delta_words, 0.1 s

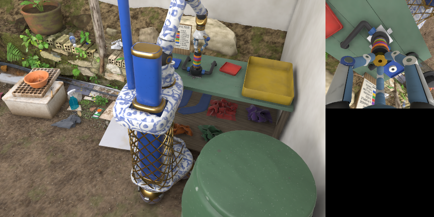R 248 842 1568, 0 100 0, -100 0 1, 26, tips 0 -20 145, 19 10 146, -17 11 145. Base. Camera 1041, 0 66 75, 100 0 0

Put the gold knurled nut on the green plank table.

R up 1 ccw 28 close 15t500520489i472485482m525485483 B500500500
